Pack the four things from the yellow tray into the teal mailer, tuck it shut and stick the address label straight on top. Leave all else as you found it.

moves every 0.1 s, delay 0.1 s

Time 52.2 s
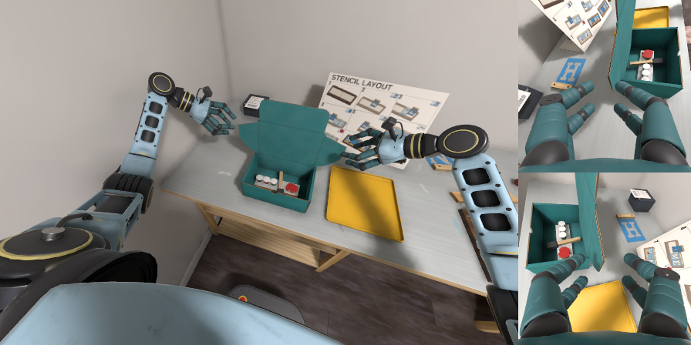C551 R568594349442560554554478582051t519466631i519534631m481534631r481466631e605589248 L470594382579561509495521402027t519522631i519478631m481478631r481522631e419592307

R513499510 L513499511 B487507500
R512499510500501500500 L513499510 B488506501
R511500509 L512499509 B489505501
R511500508 L511499508 B490505501
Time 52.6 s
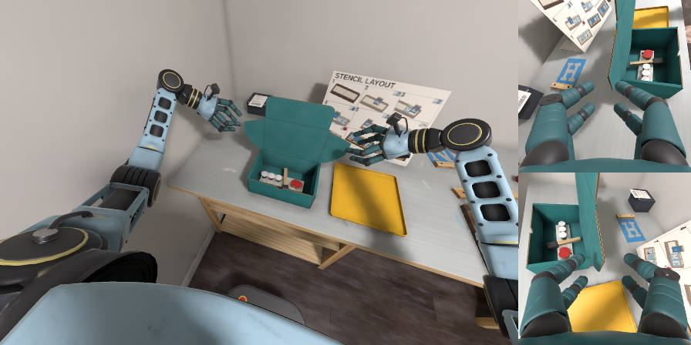C551 R573594353442561555554478581051t519466631i519534631m481534631r481466631e605588251 L475594386579560509495522403027t519522631i519478631m481478631r481522631e423589311

R510499507 L511499507 B490505500
R508499506 L508499507 B491505500
R507499505 L507499505 B493504500
R506500504 L506499504 B495503501
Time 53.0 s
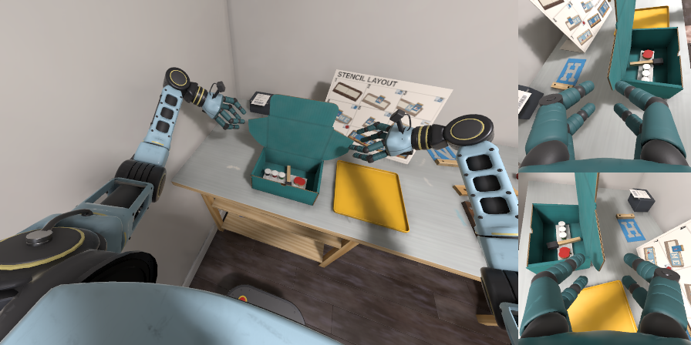C551 R577594357442560555554478581051t519466631i519534631m481534631r481466631e603586254 L479594390579560509495522403027t519522631i519478631m481478631r481522631e426587313

R506500503 L506500503 B496502501
R504499502 L504499502 B497501500
R502499500 L502499501 B498501500
hold
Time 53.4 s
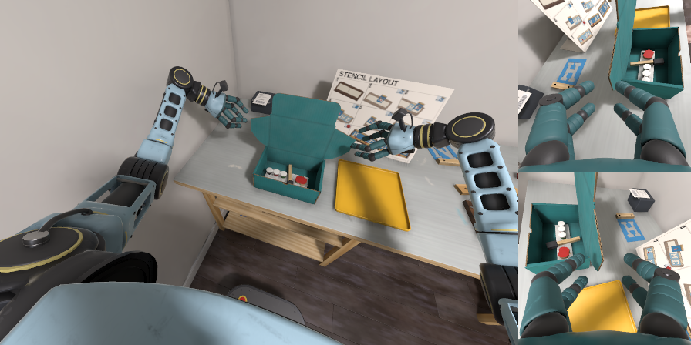C551 R578594358442560555554478581051t519466631i519534631m481534631r481466631e603585255 L480594391579560509495522403027t519522631i519478631m481478631r481522631e427586314

hold
hold
hold
hold
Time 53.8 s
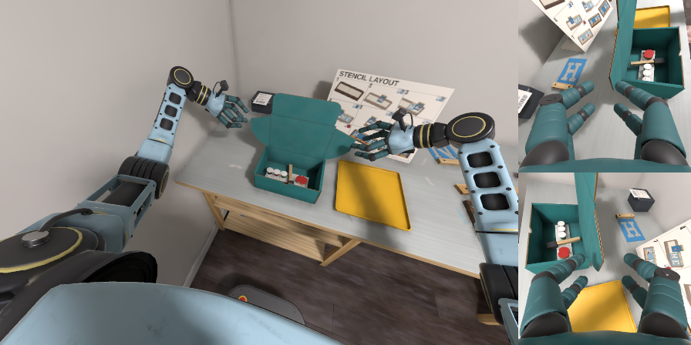C551 R578594358442561555554478581051t519466631i519534631m481534631r481466631e603585255 L480594391579560509495522403027t519522631i519478631m481478631r481522631e427585314

hold
R494504501t500510500i500490500m500490500r500510500 L509501496
R489509504500501500500t500504499i500495499m500495499r500505499 L518504493
R485513506t500511497i500483496m500483496r500517496 L524509492
R484514505t500505500i500495500m500495500r500505500 L524512491500501500500
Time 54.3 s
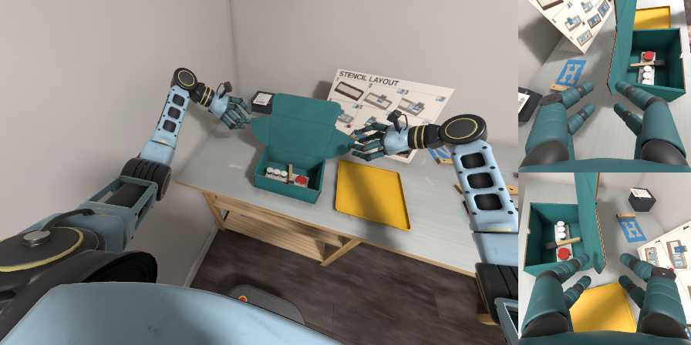C551 R575597359443561555555478581037t519473630i519526630m481527630r481474630e601586255 L485596390579561510495522403027t519522631i519478631m481478631r481522631e429588313

R484514504i500496501m500496501r500503501 L522515491
R484513504t500502502m500500502r500499502 L520515491
R486511503t500507498i500488497m500488497r500512497 L518514492
R489509503t500501500i500499500m500499500r500501500 L515513494
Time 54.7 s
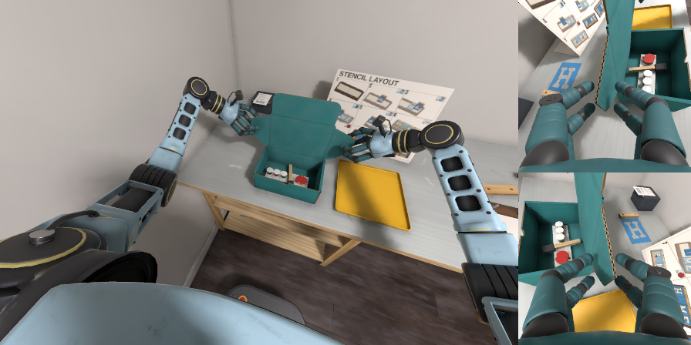C551 R570602361443561555555478581029t519477631i519522631m481522631r481477631e599588256 L492601387579561509494522403027t519522631i519478631m481478631r481522631e431590312

R493505501 L509508496
L504503497
R499500499i500503501
hold
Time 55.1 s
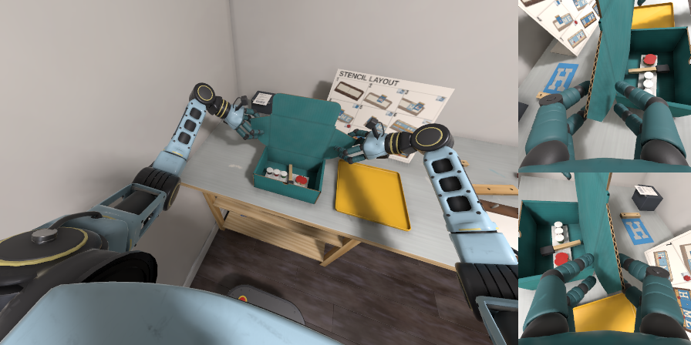C551 R568603362443561555555478581026t519478631i519521631m481521631r481479631e598589257 L495604386579561509494522403027t519522631i519478631m481478631r481522631e432593311

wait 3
R499499498
L499499499
hold
hold
